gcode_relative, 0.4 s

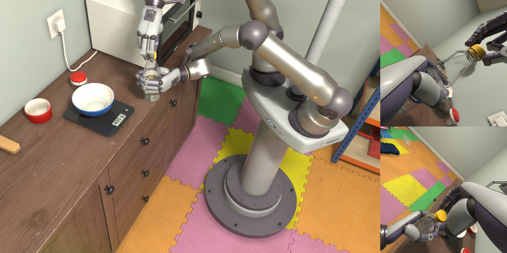R 562 -156 251, 2 0 -100, 62 78 1, 38, tips 17 24 137, 25 79 138, 6 79 138, -11 30 88. L 597 -188 138, 83 -55 5, -56 -83 6, 4, tips 15 -41 133, 24 -67 136, 6 -57 134, -13 -65 132. Camera 908 775 997, -33 -58 -75, -91 41 9

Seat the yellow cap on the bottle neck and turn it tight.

T1 G91 G1 X0.3 Y-0.2 Z0.4 A0.2 B0.2 C1.3 S37.7
T2 G91 G1 X0.0 Y0.0 Z0.0 A0.0 B0.0 C0.0 S0.4
